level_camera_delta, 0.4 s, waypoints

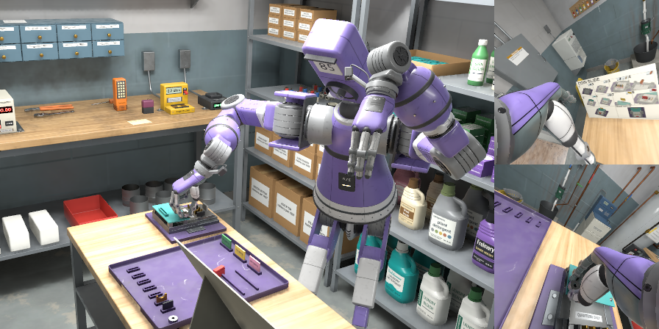R -167 760 1580, 0 100 0, -96 0 -27, 14, tips 15 31 124, 24 60 126, 6 60 126, -10 43 56. L 248 380 1057, 0 100 0, 39 0 92, 96, tips 15 12 123, 21 -106 124, 4 -106 125, -13 -107 122. Base. Camera 834, 1 35 94, 100 -4 0

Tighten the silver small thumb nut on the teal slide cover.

R502500500500480500506t500497499i500503500m500504499r500499501 L500501499500500500500 B500501500
